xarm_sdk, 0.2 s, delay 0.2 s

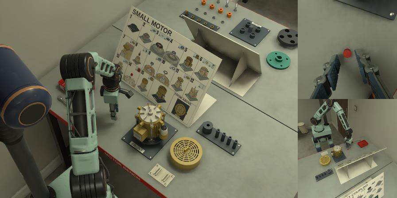R 416 317 52, 0 0 -100, -80 -61 0, 34. Base. Camera -235 -498 1458, 45 42 -78, 69 -72 1
arm.set_servo_cartesian([415.7, 316.5, 51.7, 179.9, -0.3, -52.7])
arm.set_gripper_position(209)
base.move(0.0, 0.0, 0.0)

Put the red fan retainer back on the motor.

arm.set_servo_cartesian([416.9, 315.8, 36.2, 180.1, -0.3, -52.7])
